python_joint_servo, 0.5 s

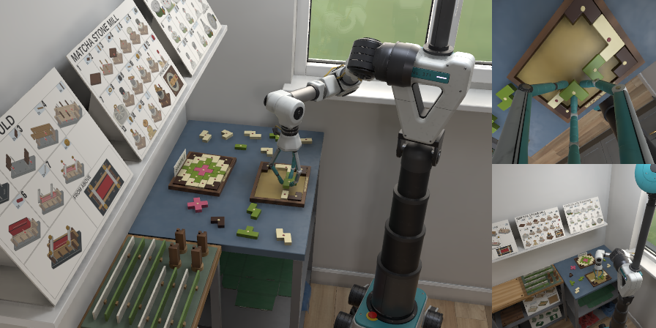R joints -53 20 51 134 -130 99 41, 100 -424 922, 0 1 -100, -53 85 1, 27, tips 0 -20 199, 18 10 199, -17 10 199. Torso joints 522. Base. Camera 1787 285 2198, -74 -39 -55, -46 89 0
arm.servo_j([-0.927, 0.348, 0.896, 2.340, -2.275, 1.720, 0.715])
arm.gripper.move(0.027)
arm.move_thumb(0.000, -0.020, 0.199)
arm.move_index(0.018, 0.010, 0.199)
arm.move_middle(-0.017, 0.010, 0.199)
torso.move(0.522)
base.move(0.000, 0.000, 0.000)

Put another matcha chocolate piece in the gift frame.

arm.servo_j([-0.927, 0.331, 0.870, 2.310, -2.297, 1.677, 0.691])
arm.gripper.move(0.012)
arm.move_thumb(0.000, -0.018, 0.198)
arm.move_index(0.014, 0.008, 0.198)
arm.move_middle(-0.013, 0.007, 0.198)
